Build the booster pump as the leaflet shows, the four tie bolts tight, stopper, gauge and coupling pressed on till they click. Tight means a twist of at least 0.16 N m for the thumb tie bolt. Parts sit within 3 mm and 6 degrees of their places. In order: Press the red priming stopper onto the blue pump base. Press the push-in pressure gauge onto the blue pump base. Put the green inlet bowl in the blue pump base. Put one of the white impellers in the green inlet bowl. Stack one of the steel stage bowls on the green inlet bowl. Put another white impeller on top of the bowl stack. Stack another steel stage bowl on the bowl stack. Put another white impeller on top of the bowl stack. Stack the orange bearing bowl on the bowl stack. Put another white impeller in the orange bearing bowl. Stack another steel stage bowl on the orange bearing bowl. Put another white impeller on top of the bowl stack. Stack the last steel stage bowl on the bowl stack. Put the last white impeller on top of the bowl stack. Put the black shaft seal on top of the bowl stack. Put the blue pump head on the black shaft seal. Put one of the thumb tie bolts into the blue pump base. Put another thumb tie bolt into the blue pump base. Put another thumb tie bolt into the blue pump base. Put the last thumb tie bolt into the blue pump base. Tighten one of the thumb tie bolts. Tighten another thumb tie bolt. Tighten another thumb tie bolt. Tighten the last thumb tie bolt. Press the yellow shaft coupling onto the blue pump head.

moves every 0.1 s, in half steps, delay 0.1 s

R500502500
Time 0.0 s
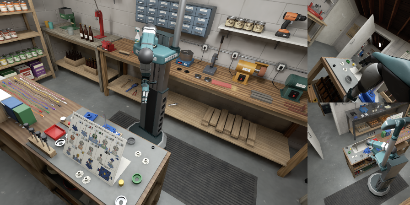C538 R502696506501588453494454412096t515488623i521606624m504606625e497601493

R493496494502504499500
R481486487503510497500
R463480474506518491500
R446476460509526488500
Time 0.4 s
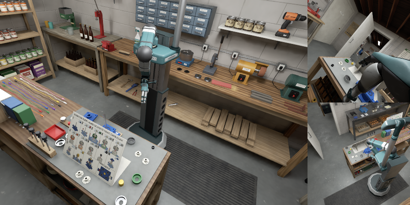C538 R499694504501589455488455411096t515488623i521606624m504606625e495598493

R433474453512530486500
R426472449514532485500
R426468451513530483500
R427464455513530483500
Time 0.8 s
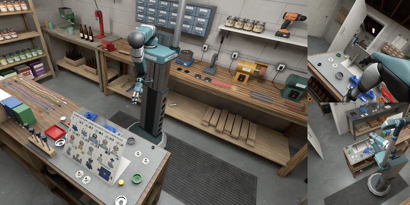C538 R486688494502593463465466413096t515488623i521606624m504606625e482578494

R429460462513530481500
R431456464513530481500
R435452472513528481500
R438448476514528479500
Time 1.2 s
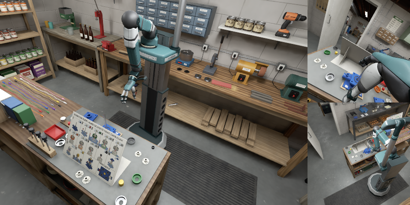C538 R472680486509595470443480421096t515488623i521606624m504606625e473555503

R441444481514528479500
R442442486512528478500
R445442488512528478500
R447442491512528478500
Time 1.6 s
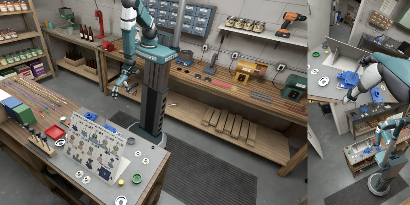C538 R460667482519595476425498433096t515488623i521606624m504606625e471534517

R447440491514528479500
R449440491514528479500
R449440491511528480500
R448440493511528480500
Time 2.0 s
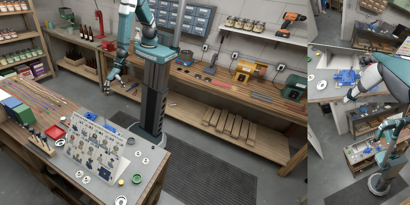C538 R450654480530593479414516451096t515488623i521606624m504606625e473521531

R448440493513528481500
R447436491514528479500
R447434491513530481500
R449434491513530481500
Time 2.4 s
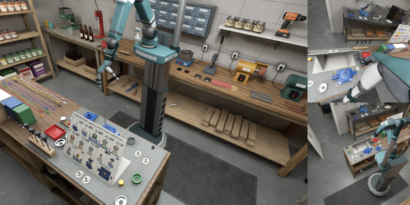C538 R440640478539590480410533472096t515488623i521606624m504606625e474514541

R449434491513528481500
R447432489513528481500
R447430489513530481500
R449428489515530481500
